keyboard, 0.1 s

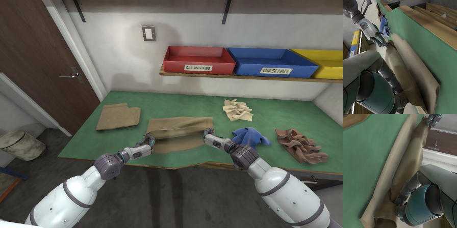R 253 605 429, 20 40 89, -98 4 20, 0, tips 24 60 151, 29 79 153, 7 54 151. L -147 601 377, 4 34 94, -100 -1 5, 0, tips 22 -51 151, 25 -70 155, 6 -64 153. Base. Head 6 46. Camera 1469, 0 72 70, 100 0 0

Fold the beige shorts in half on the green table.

R> r1 s1 i1 q1 l2 L> r1 s2 i3
